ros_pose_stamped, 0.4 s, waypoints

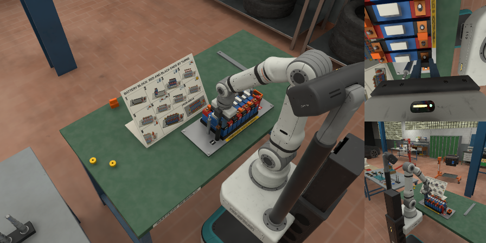R 346 -9 120, 0 1 -100, -100 5 0, 19. Base. Camera -139 691 1117, 47 -44 -76, -69 -72 -1
pose: {position: {x: 0.3455, y: -0.0092, z: 0.1204}, orientation: {x: -0.690, y: 0.724, z: 0.002, w: 0.003}}
gripper: {position: 0.0194}
base: {forward: 0.0000, left: 0.0000, turn_left: 0.000}

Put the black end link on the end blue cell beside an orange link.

pose: {position: {x: 0.3455, y: -0.0092, z: 0.1192}, orientation: {x: -0.690, y: 0.724, z: 0.003, w: 0.003}}
gripper: {position: 0.0344}
